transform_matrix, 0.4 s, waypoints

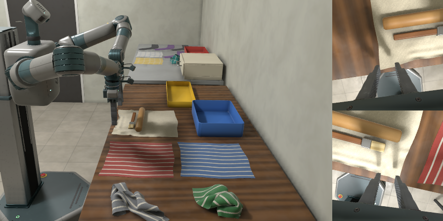R 474 -212 59, 1 0 -100, 10 -100 0, 38. L 473 45 61, 5 1 -100, -1 -100 -1, 40. Base. Camera 689 -1604 676, 2 93 -37, 100 -1 2
right matrix: 0.995 0.096 0.006 0.474 0.096 -0.995 0.000 -0.212 0.006 0.001 -1.000 0.059; gripper: 0.038
left matrix: 0.998 -0.008 0.055 0.473 -0.008 -1.000 0.006 0.045 0.054 -0.006 -0.998 0.061; gripper: 0.040
base: 0.000 0.000 0.000

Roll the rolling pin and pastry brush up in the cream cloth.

right matrix: 1.000 -0.009 0.005 0.465 -0.009 -1.000 -0.001 -0.217 0.005 0.001 -1.000 0.038
left matrix: 1.000 -0.009 -0.003 0.460 -0.009 -1.000 0.005 0.036 -0.003 -0.005 -1.000 0.038
